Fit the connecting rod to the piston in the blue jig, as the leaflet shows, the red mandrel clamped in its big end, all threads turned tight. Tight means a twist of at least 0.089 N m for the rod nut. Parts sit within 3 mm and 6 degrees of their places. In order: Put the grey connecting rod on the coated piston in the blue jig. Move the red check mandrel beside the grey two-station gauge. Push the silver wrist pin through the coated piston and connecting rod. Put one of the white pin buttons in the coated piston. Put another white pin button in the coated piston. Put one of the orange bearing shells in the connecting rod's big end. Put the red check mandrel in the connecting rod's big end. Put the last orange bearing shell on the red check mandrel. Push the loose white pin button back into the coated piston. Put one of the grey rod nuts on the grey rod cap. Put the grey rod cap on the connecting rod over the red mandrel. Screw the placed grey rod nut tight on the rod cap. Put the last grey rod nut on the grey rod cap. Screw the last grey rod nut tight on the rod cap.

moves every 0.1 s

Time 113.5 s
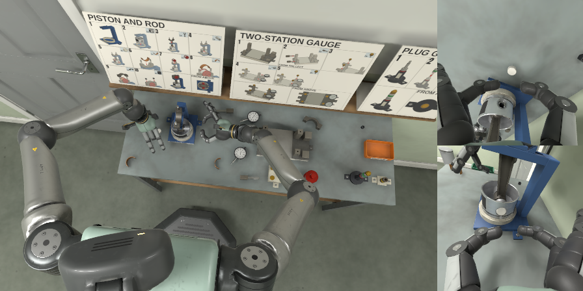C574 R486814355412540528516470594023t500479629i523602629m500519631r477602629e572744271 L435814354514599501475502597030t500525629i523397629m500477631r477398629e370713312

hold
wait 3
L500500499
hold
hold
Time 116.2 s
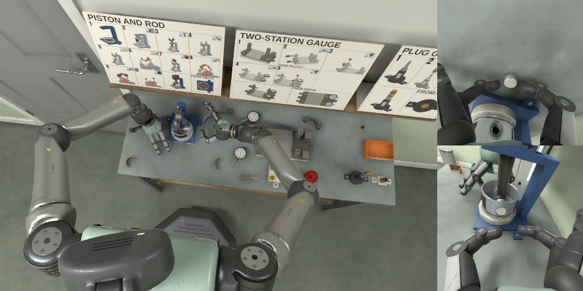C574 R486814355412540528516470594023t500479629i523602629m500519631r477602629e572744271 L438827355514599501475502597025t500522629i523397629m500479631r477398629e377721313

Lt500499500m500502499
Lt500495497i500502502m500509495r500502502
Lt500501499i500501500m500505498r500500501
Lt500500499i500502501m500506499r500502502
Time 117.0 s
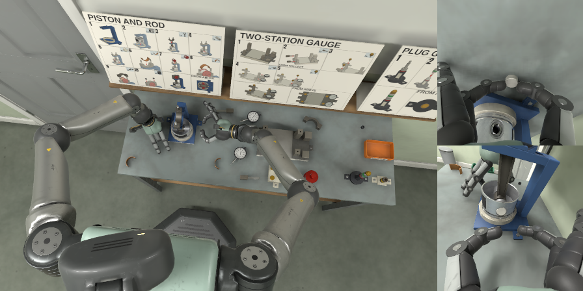C574 R486814355412540528516470594023t500479629i523602629m500519631r477602629e572744271 L438827355514599501475502597015t500519629i523403634m500487630r477403634e377721313

Lt500493497m500510495r500507505
Li500504503m500511495r500507505
Li500504503
Lt500492496i500504503m500512494r500505503
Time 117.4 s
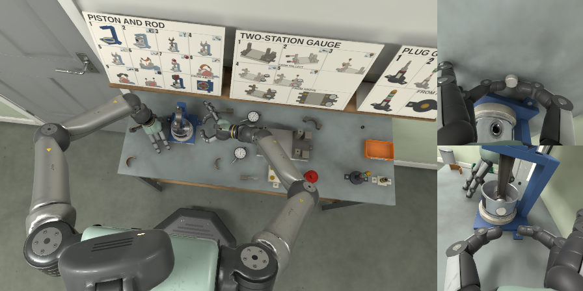C574 R486814355412540528516470594023t500479629i523602629m500519631r477602629e572744271 L438827355514599501475502597015t500519629i523406637m500487630r477411639e377721313

Li500503502m500513493r500503501
L500497499t500491495i500501501m500514492r500501501
L500492499t500490495m500515492r500501501
L499484499m500516491r500502501
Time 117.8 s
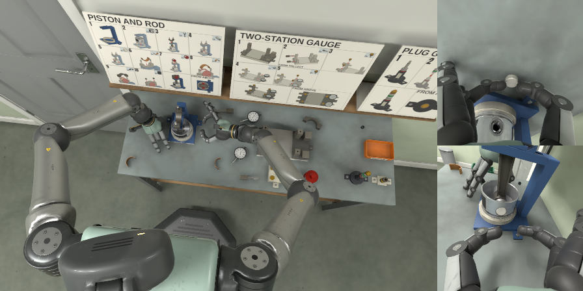C574 R486814355412540528516470594023t500479629i523602629m500519631r477602629e572744271 L438826355514599501475503597014t500519629i523408638m500487630r477412641e377720313

L498476499i500501501m500514492r500500499
L498475499t500492496i500502501m500512493r500501500
L499479498r500504502
L499486498i500502501m500512494r500507503
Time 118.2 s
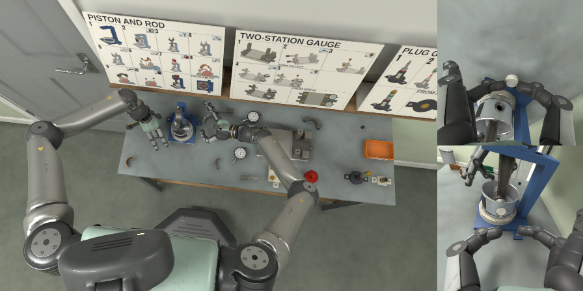C574 R486814355412540528516470594023t500479629i523602629m500519631r477602629e572744271 L438816355514599501475502597014t500519629i523412641m500487630r477415642e374715313

Lr500506503
hold
Lr500502501
Lm500511493r500502501
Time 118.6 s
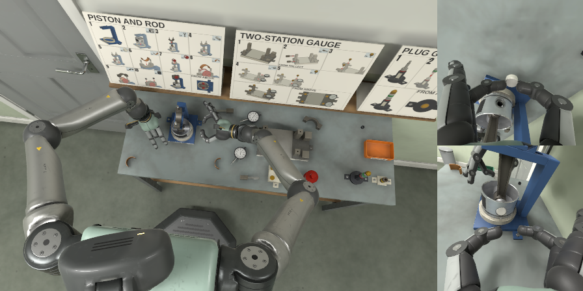C574 R486814355412540528516470594023t500479629i523602629m500519631r477602629e572744271 L438815355514599501475502597014t500519629i523415643m500487631r477421645e373715313

L500499499t500493496
hold
L499498499499497498500m500511494
L496495498498492495500
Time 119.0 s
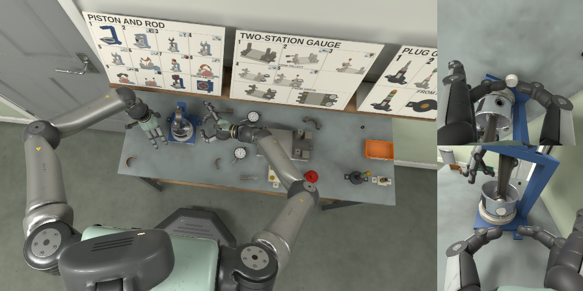C574 R486814355412540528516470594023t500479629i523602629m500519631r477602629e572744271 L438815355515599501473503596014t500519629i523415643m500487631r477422645e373715313

L491492497497485492500
L487489497495478489500
L485488497492475487500e471502482
L485488497491474486500t500492496m500512493e472500482
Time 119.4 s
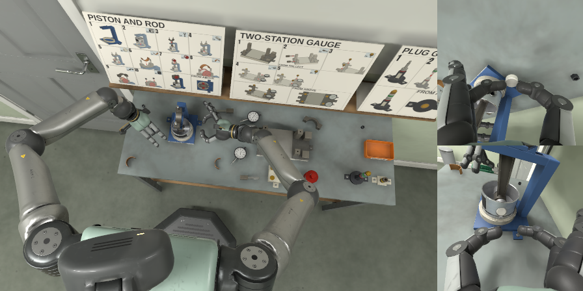C574 R486814355412540528516470594023t500479629i523602629m500519631r477602629e572744271 L432810354532595500444520580014t500519629i523415643m500487631r477422645e361716306

R500499499 L485488496489474485500e473503480
L486488496488475486500t500491495m500514491
L487488497486475486500t500489495m500516490
L491491498485477486500t500488493m500518488
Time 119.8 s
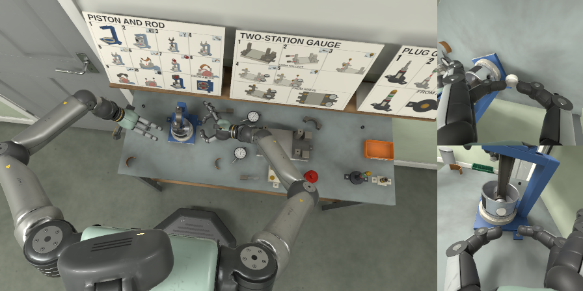C574 R486814355412540528516470594023t500479629i523602629m500519631r477602629e572744271 L427805353552585498426546548014t500519630i523415643m500487630r477422645e350717297

L494494498484477486500t500487493m500520487
L499497499483478487500t500486491m500521485
L503501499482479487500m500521486
L508504500481479486500t500486492
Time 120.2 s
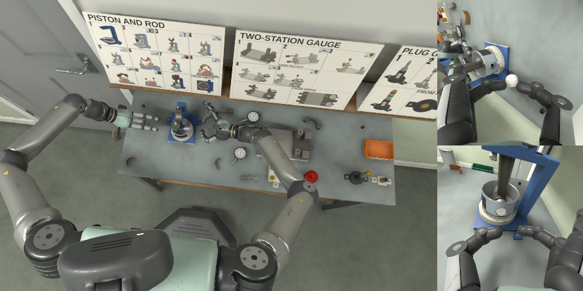C574 R486814355413540528516470594023t500479629i523602629m500519631r477602629e572744271 L427804353567574496427567512014t500519630i523415643m500487630r477422645e347722293

L512506500480480487500m500520487
L514508501479482487500
L516509501478483487500
L516509501478484487500
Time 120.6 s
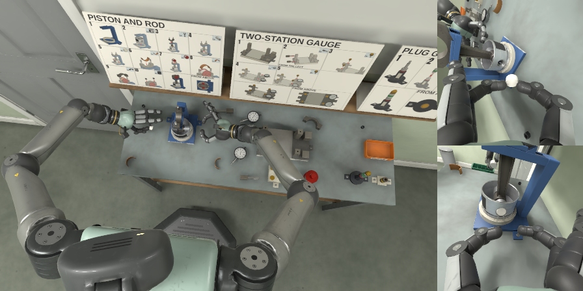C574 R486814355413540528516470594023t500479629i523602629m500519631r477602629e572744271 L432807354581558496443576469014t500519630i523415643m500487630r477422645e351730292

L516509501476485487500t500487492m500519488
L516509501476487487500t500488492m500518488
L517509501475488487500
L516510501474489488500
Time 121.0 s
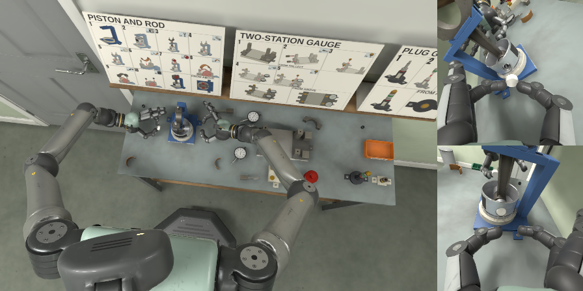C574 R486814355413540528516470594023t500479629i523602629m500519631r477602629e572744271 L439811355592539495468566432014t500519630i523415643m500487630r477422645e361739294

L517509501473490488500
L517509501473492487500e547508520
L515507501477494489500e548506519
L510505501483496492500e541505513
